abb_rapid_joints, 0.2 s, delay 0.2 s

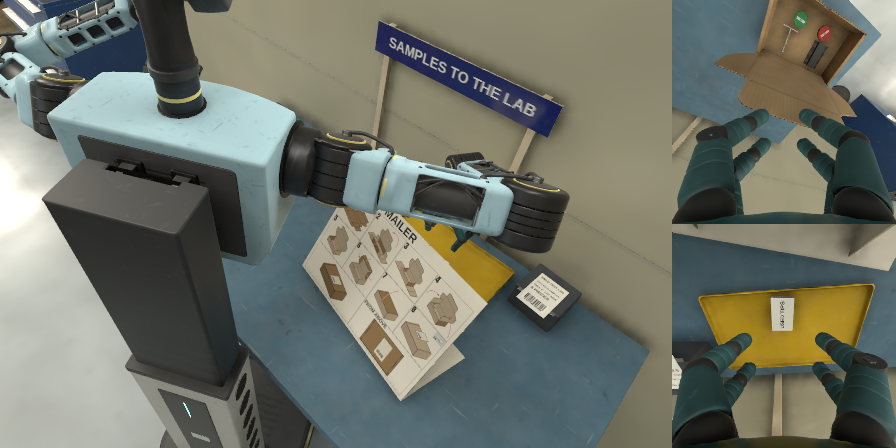R joints 62 98 -91 116 74 -57 -33, 348 -458 151, 12 -5 -99, 55 84 2, 66, tips 19 -41 131, 19 41 132, -19 41 131, -19 -41 131. L joints 65 67 -49 130 80 -101 -34, 422 245 366, 28 0 -96, 0 100 0, 30, tips 19 23 131, 19 -23 131, -19 -23 131, -19 23 131. Torso joints 824. Base. Camera -440 -342 956, 66 14 -73, 26 -96 6
T_ROB_R: MoveAbsJ [61.6,98.0,-90.9,115.8,74.0,-57.2,-33.2], vmax, fine, tool0;
T_ROB_R: g_MoveTo 65.6;
T_ROB_R: Set_thumb [18.7,-41.2,131.3];
T_ROB_R: Set_index [18.6,40.6,131.5];
T_ROB_R: Set_middle [-18.6,40.8,130.9];
T_ROB_R: Set_ring [-18.6,-40.8,131.1];
T_ROB_L: MoveAbsJ [64.9,67.0,-49.2,130.0,79.7,-100.9,-33.8], vmax, fine, tool0;
T_ROB_L: g_MoveTo 30.0;
T_ROB_L: Set_thumb [19.1,23.1,130.8];
T_ROB_L: Set_index [18.6,-23.1,130.8];
T_ROB_L: Set_middle [-18.6,-23.0,131.0];
T_ROB_L: Set_ring [-18.6,23.1,130.8];
Set_torso [823.8];
Set_base [0.0,0.0,0.0];

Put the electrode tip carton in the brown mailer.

T_ROB_R: MoveAbsJ [55.4,88.4,-95.3,106.6,68.5,-49.3,-28.0], vmax, fine, tool0;
T_ROB_R: g_MoveTo 65.7;
T_ROB_R: Set_thumb [18.7,-41.3,131.3];
T_ROB_R: Set_index [18.6,40.9,131.5];
T_ROB_R: Set_middle [-18.6,41.1,130.9];
T_ROB_R: Set_ring [-18.6,-40.6,131.1];
T_ROB_L: MoveAbsJ [64.9,67.2,-49.2,130.2,79.8,-100.8,-33.7], vmax, fine, tool0;
T_ROB_L: g_MoveTo 30.6;
T_ROB_L: Set_index [18.6,-23.4,130.9];
T_ROB_L: Set_middle [-18.6,-23.4,131.1];
T_ROB_L: Set_ring [-18.6,23.6,131.0];
Set_base [0.0,0.1,0.0];
